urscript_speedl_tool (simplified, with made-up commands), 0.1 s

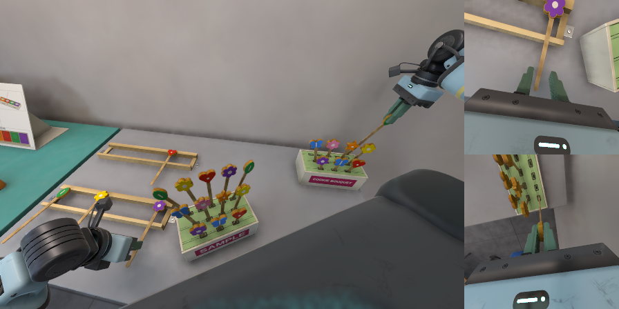R 531 303 495, -12 99 4, 16 -2 99, 9. L -280 500 169, 5 94 34, 99 1 -16, 32. Base. Head -21 43. Camera 575, 0 69 73, 100 0 0

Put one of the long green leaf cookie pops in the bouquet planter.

right: speedl(in_tool([-0.023, -0.010, 0.014, 0.00, 0.00, 0.00]), a=5)
right: rq_move(235)
left: speedl(in_tool([0.001, 0.002, 0.014, 0.00, 0.00, 0.00]), a=5)
left: rq_move(180)
set_base([0.000, 0.000, 0.00])
set_head([0.00, 0.00])
